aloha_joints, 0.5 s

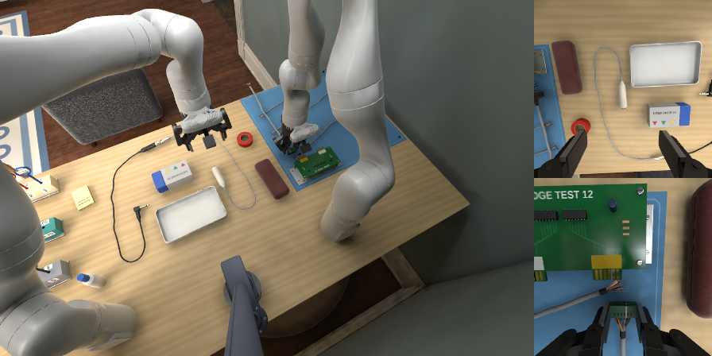R joints 14 31 17 134 -28 18 -150, 359 -322 836, 0 0 -100, -3 100 0, 31. L joints 53 30 4 85 -2 64 131, 372 -56 1003, 0 0 -100, 0 100 0, 85. Camera -101 -26 1608, 44 -19 -88, -41 -91 0
[0.934, 0.530, 0.072, 1.492, -0.040, 1.121, 2.288, 1.00, 0.242, 0.545, 0.290, 2.337, -0.496, 0.318, -2.627, 0.37]

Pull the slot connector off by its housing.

[0.933, 0.530, 0.072, 1.492, -0.040, 1.121, 2.288, 1.00, 0.219, 0.570, 0.258, 2.345, -0.527, 0.278, -2.613, 0.00]
